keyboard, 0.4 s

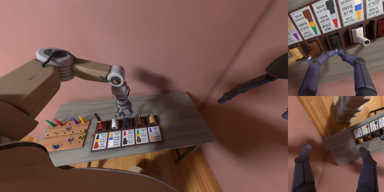R 295 203 161, 0 100 0, -94 0 34, 126, tips 0 -74 146, 0 74 147. L -117 539 354, 0 100 0, -99 0 13, 4, tips 0 11 146, 0 -9 146. Base. Head 20 45. Camera 651, 0 71 70, 100 0 0

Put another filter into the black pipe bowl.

L> q1 z8 thumb 0 14 3 index 0 -17 6
